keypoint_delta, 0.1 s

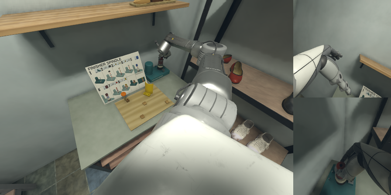R 138 499 892, -31 84 45, 82 0 57, 14, tips 15 30 133, 18 72 135, 7 48 68, -11 47 60. L -424 113 109, 8 43 90, 95 23 -20, 104, tips 9 10 133, 25 -112 135, 6 -113 135, -11 -113 131. Base. Head -53 50. Camera 675, 0 77 63, 100 0 0

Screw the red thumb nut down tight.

R494499497523499516503499497t504540481i507458480m500500500r500500500 L500500500500500499500500499 B500500500
